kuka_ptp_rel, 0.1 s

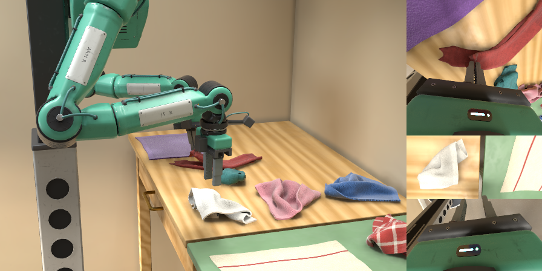R joints -33 25 15 129 29 -99 -5, 253 -398 297, -2 1 -100, 18 -98 -1, 38. L joints -11 17 -35 113 6 -84 91, 338 103 208, 15 -10 -98, 78 -60 18, 3. Torso joints 885. Base. Camera -136 -1748 846, 25 92 -30, 97 -26 0

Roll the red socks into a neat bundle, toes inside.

L: PTP_REL {A1 0.00, A2 -0.07, A3 -0.08, A4 -1.04, A5 -0.03, A6 -1.16, A7 -0.07}
L: GRIP(3.5)
